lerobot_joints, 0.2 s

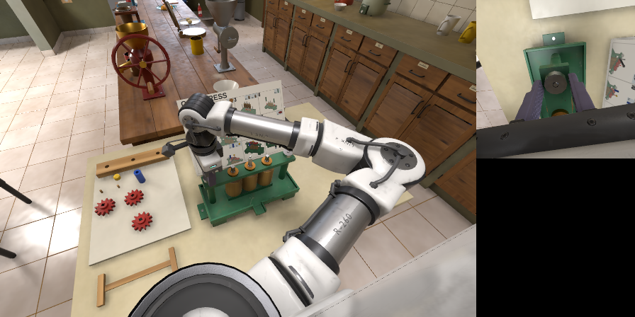R joints 77 94 -84 128 -83 92 -45, 607 -84 192, 0 1 -100, 99 11 0, 39. Torso joints 669. Base. Head -22 49. Camera 242 -29 678, 61 -25 -75, -37 -93 0
{"j1.pos": 77.2, "j2.pos": 93.9, "j3.pos": -84.2, "j4.pos": 127.9, "j5.pos": -83.2, "j6.pos": 91.9, "j7.pos": -45.2, "grip.pos": 35, "t1.pos": 669.1, "forward.pos": 0.0, "left.pos": 0.0, "turn_left.pos": 0.0, "pan.pos": -22.0, "tilt.pos": 48.7}

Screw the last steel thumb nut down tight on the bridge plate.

{"j1.pos": 77.3, "j2.pos": 92.8, "j3.pos": -83.6, "j4.pos": 128.2, "j5.pos": -84.0, "j6.pos": 92.9, "j7.pos": -72.9, "grip.pos": 35, "t1.pos": 669.1, "forward.pos": 0.0, "left.pos": 0.2, "turn_left.pos": 0.0, "pan.pos": -21.9, "tilt.pos": 48.7}
